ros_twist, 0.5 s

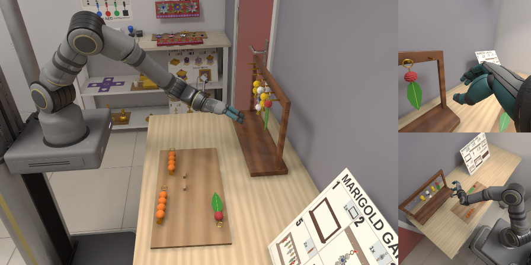R 627 -66 217, 78 8 -62, 33 -90 30, 32, tips 12 17 104, 18 62 105, 3 62 105. Base. Camera 449 -884 703, 6 84 -55, 100 -8 -2

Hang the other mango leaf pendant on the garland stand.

twist: {linear: {x: -0.054, y: -0.144, z: -0.086}, angular: {x: -0.50, y: 0.66, z: 0.57}}
gripper: {position: 0.032}
thumb: {thumb_x: 0.000, thumb_y: 0.000, thumb_z: 0.000}
index: {index_x: 0.000, index_y: 0.000, index_z: 0.000}
middle: {middle_x: 0.000, middle_y: 0.000, middle_z: 0.000}
cmd_vel: {linear: {x: 0.000, y: 0.000}, angular: {z: 0.000}}
